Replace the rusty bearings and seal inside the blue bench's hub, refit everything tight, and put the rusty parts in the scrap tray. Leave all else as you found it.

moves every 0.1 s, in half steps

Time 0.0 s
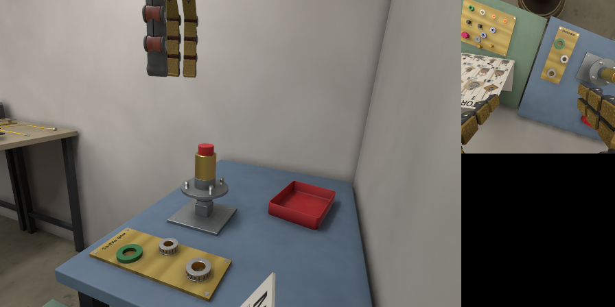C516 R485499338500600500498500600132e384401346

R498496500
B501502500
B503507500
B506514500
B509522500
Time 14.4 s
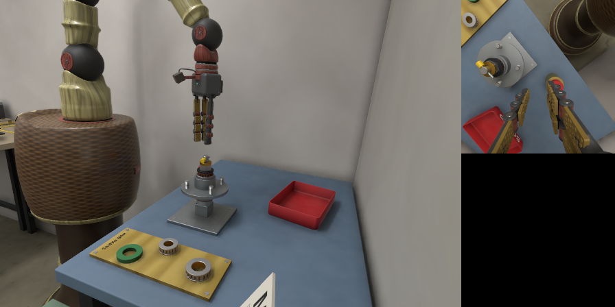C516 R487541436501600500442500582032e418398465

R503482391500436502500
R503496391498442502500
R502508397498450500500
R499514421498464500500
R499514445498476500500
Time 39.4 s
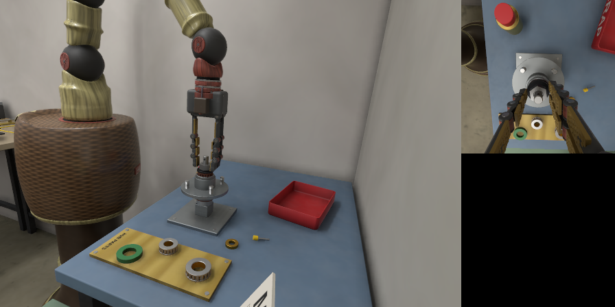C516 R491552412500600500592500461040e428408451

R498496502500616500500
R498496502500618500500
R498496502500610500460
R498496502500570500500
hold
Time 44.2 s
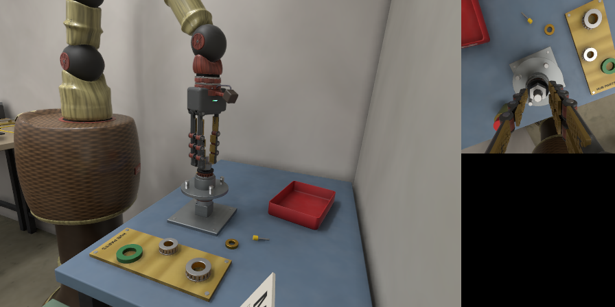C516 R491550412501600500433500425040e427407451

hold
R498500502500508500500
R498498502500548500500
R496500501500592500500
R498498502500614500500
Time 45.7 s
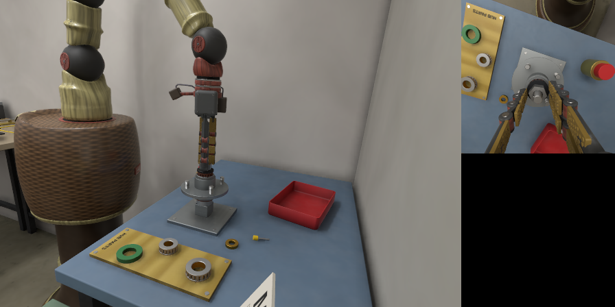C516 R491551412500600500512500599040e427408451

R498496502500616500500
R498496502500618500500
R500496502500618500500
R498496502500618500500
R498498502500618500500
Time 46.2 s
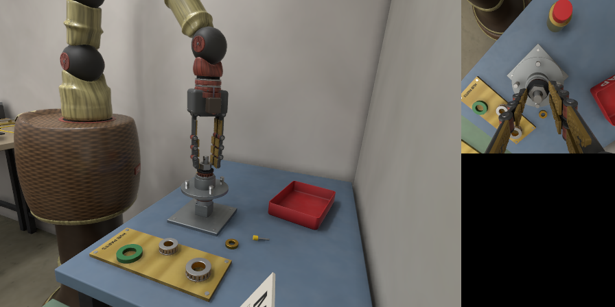C516 R491551412501600500589499546040e427408451

R498498502500616500500
R498496502500616502500
R498496502500618502500
R498496502500618500500
R497498504498618500500
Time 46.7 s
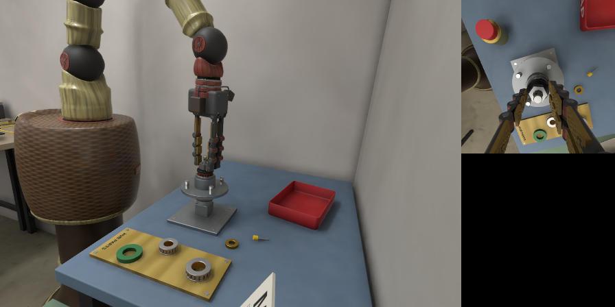C516 R491551412500600500575500434040e428408451

R497496504498610500460
R499496504500568500500
R500496502500526500500
hold
Re509494495
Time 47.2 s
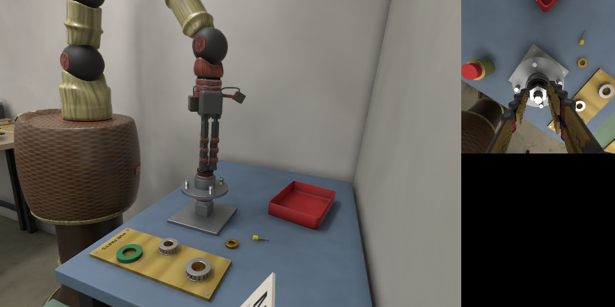C516 R491551412500600500531500405033e428408451

hold
hold
hold
hold
hold
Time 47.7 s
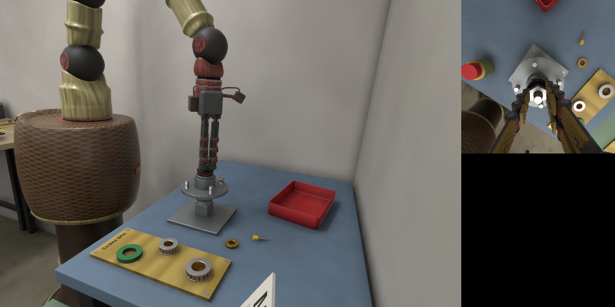C516 R491551412500600500531500405028e428408451

R498496502500492498500
R498494502500450498500
R498492502500408500500
R498492502500388500500
R498492502500382498500
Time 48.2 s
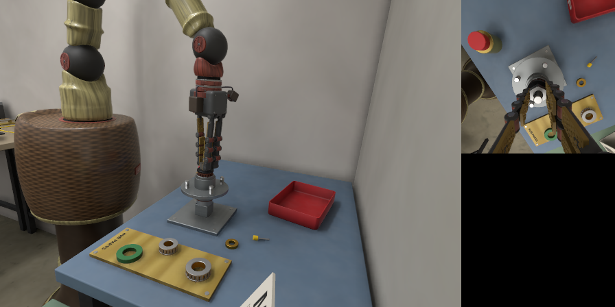C516 R491551412500600500577500436028e428408451

R498492502500382500500
R498492502500382500500
R498490502500382500500
R498490502500382500500
R498490502500382500500
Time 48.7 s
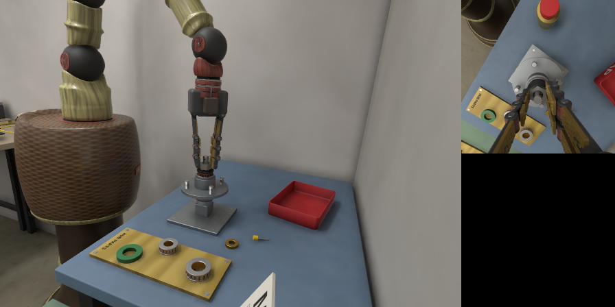C516 R491551412500600500592500539028e427407451

R498490502500382500500
R498490502500382500500
R498490502500382500500
R500490502500382500500
R500490502500384500500
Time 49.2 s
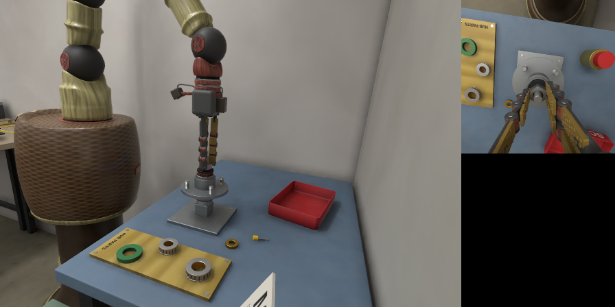C516 R491551412501600500507500600028e427407451

R500490502500384500500
R500490502500382500500
R500490502500382500500
R500490502500382500500
R500490502500382500500
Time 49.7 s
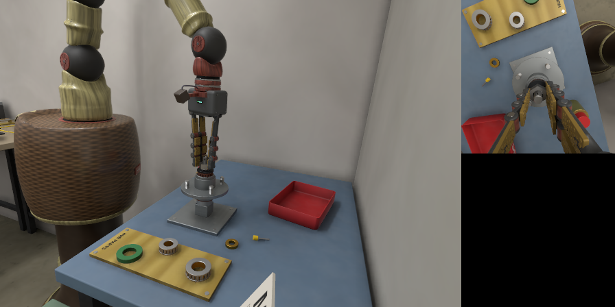C516 R491551412500600500415500553028e427408451

R499490504500382500500
R497490504500382500500
R497490504500382500500
R497490504500382500500
R497490504500390500500
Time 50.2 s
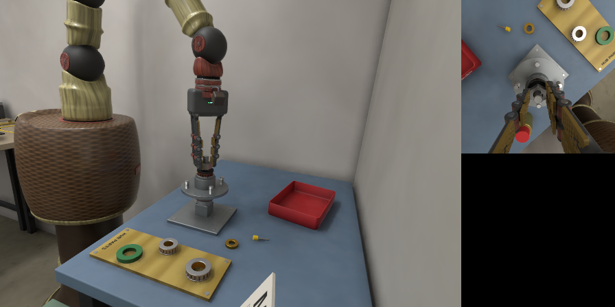C516 R491551412500600500414500449028e427407451

R497490504500432500500
R497490504500474500500
hold
hold
R497490504500502500512
hold
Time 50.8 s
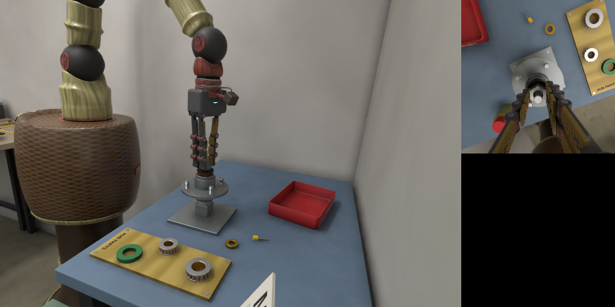C516 R491551412500600500434500425028e427407451

hold
hold
hold
hold
R498500500500508500500
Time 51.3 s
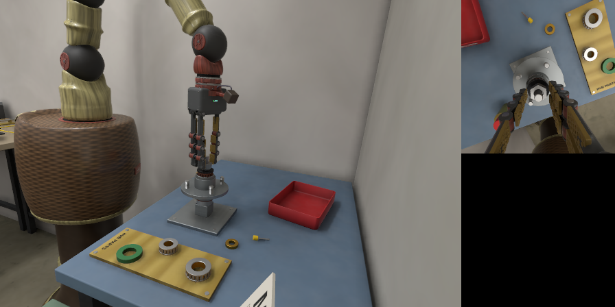C516 R491550412500600500433500426040e427407451

R498500502500548500500
R495500503500592500500
R497498504500614500500
R498498502500618500500
R498498502500618500500
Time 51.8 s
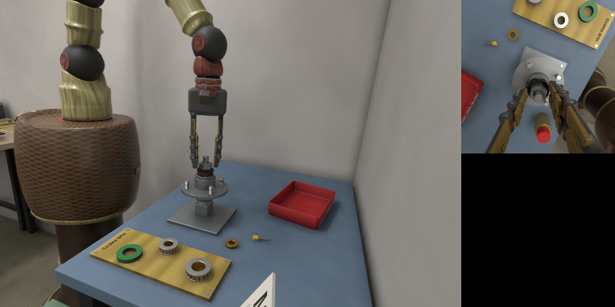C516 R491551412500600500400500494040e427408451

R498498502500618500500
R498496502500618500500
R498496502500616500500
R498496502500616500500
R498496502500618500500
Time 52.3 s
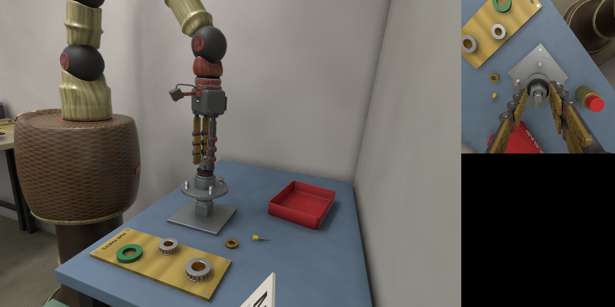C516 R491551412501600500458500591040e427408451

R498496502500618500500
R498498502500618500500
R498498502500618502500
R498496502500616500500
R498496502500616500500
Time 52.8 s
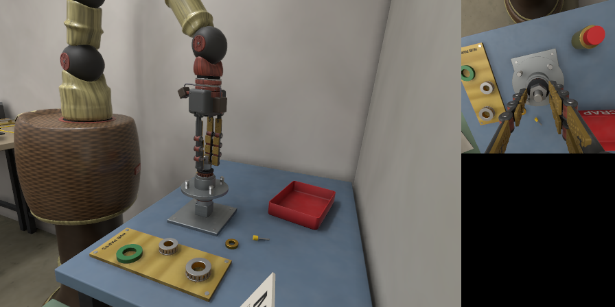C516 R491551412501600500561500579040e427408451

R497496504500618500500
R497496504500618500500
R498496502500618500500
R498498502500618500500
R498498502500618500500
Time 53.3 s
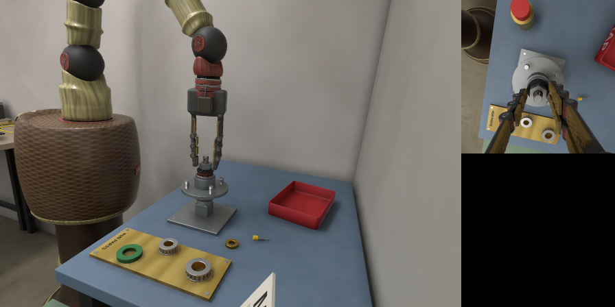C516 R491551412500600500598500482040e427408451

R498498502500616500500
R498496502500616500500
R497496504500618500500
R497496504500610500460
R498496502500570500500
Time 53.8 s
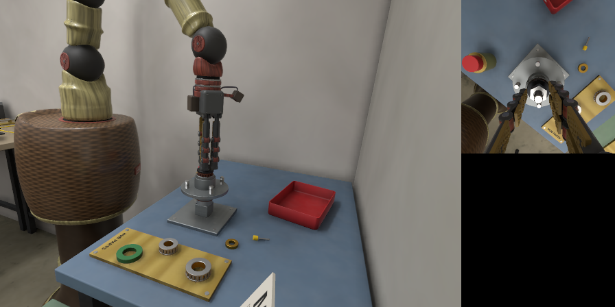C516 R491551412500600500542500409040e427408451

hold
hold
hold
hold
hold
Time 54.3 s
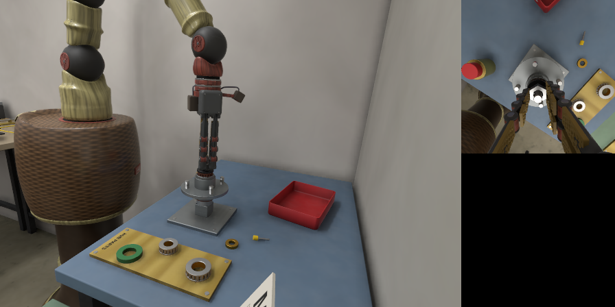C516 R491551412500600500532500405029e427408451

hold
hold
hold
R498496502498492500500
R498494502498452500500
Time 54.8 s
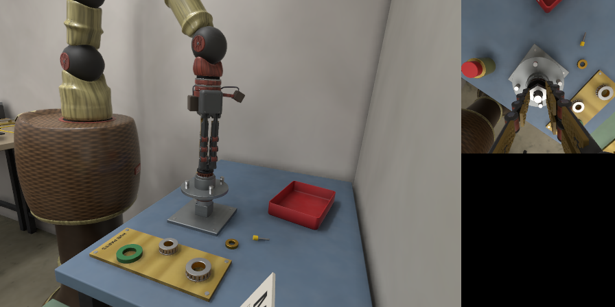C516 R491551412500600500538500407028e427408451

R498492502500408500500
R498492502500388500500
R498492502498384498500
R498492502500382498500
R498492502500382500500
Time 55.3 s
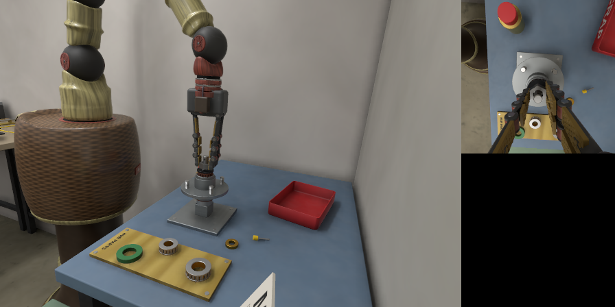C516 R491551412500600500599500486028e427408451

R498492502500382500500
R498492502500382498500
R498492502500382498500
R498492502500382500500
R498492502500382500500
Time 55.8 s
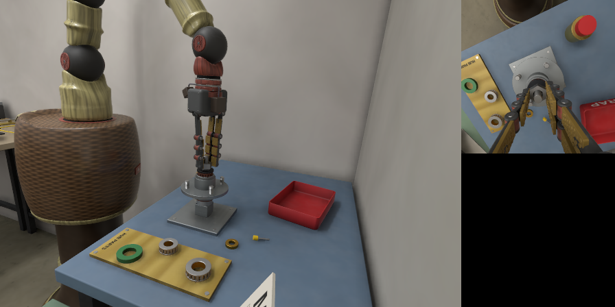C516 R491551412500600500558500581028e427408451

R498492502500382500500
R498490502500382500500
R498490502500384500500
R498490502500384500500
R498490502500382500500
